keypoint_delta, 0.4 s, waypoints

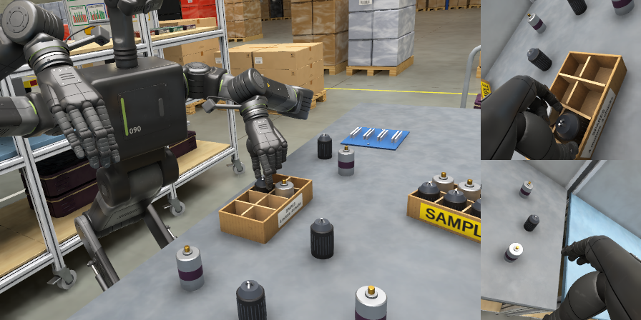R -256 204 630, 1 100 0, 66 0 -75, 96, tips 15 -12 123, 21 106 124, 4 106 125, -13 107 122, -28 104 102. L 18 384 857, 0 100 0, -33 0 94, 31, tips 14 -15 124, 14 -79 125, 7 -43 68, -10 -41 60, -22 -41 54. Base. Camera 456, -3 36 93, 100 9 0

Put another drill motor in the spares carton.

R500500500499500500499500500t500500500 L534437523499500504504500496t500501500i500499500m500500506r500500506l500501504 B500500500
